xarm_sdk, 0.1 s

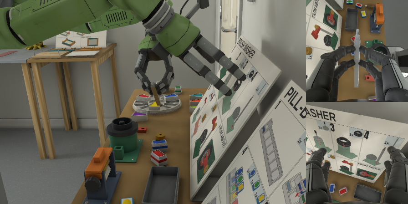R 661 -109 1036, 68 21 -71, 29 -96 0, 126, tips 18 -74 147, 18 74 147, -18 74 147, -18 -74 147. L 515 31 962, 1 -62 -78, -100 0 -1, 5, tips 18 10 145, 18 -10 145, -18 -10 145, -18 11 145. Base. Camera 611 -721 1197, -13 93 -34, 99 12 -5
right.set_servo_cartesian([661.5, -108.8, 1036.2, -179.9, -45.0, 17.0])
right.set_gripper_position(850)
right.move_thumb(18.4, -74.0, 146.6)
right.move_index(18.4, 73.9, 146.6)
right.move_middle(-18.4, 73.8, 146.7)
right.move_ring(-18.4, -73.8, 146.7)
left.set_servo_cartesian([515.3, 30.7, 962.3, -179.1, -38.5, -90.3])
left.set_gripper_position(32)
left.move_thumb(18.1, 10.3, 145.1)
left.move_index(18.4, -10.4, 145.4)
left.move_middle(-18.4, -10.2, 145.4)
left.move_ring(-18.4, 10.5, 145.2)
base.move(0.0, 0.0, 0.0)

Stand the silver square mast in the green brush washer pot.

right.set_servo_cartesian([661.3, -109.0, 1036.4, -179.9, -45.0, 17.0])
right.move_thumb(18.4, -73.8, 146.7)
right.move_index(18.4, 73.6, 146.7)
right.move_middle(-18.4, 73.6, 146.7)
right.move_ring(-18.4, -73.6, 146.7)
left.set_servo_cartesian([495.7, 6.6, 985.9, -180.0, -53.3, -89.7])
left.set_gripper_position(0)
left.move_thumb(18.2, -22.4, 123.3)
left.move_index(18.4, 35.8, 108.3)
left.move_middle(-18.4, 35.8, 107.6)
left.move_ring(-18.4, -34.8, 109.3)
base.move(-0.1, 0.0, 0.0)
